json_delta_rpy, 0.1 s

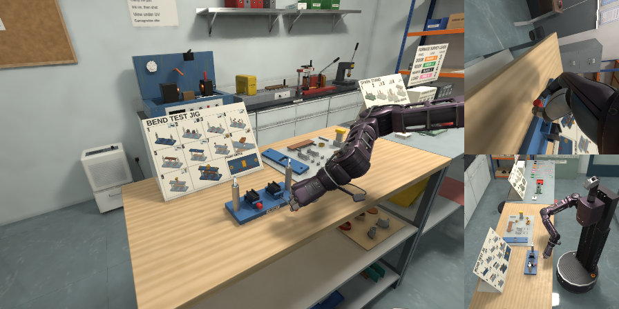R 540 85 39, 45 -29 -84, 54 84 0, 4, tips 13 27 104, 13 50 105, 5 38 53, -9 35 47, -18 36 42. Base. Camera 427 623 472, 46 -78 -43, -87 -48 -6

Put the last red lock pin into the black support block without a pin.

{"arm": {"grip": 0.00}}
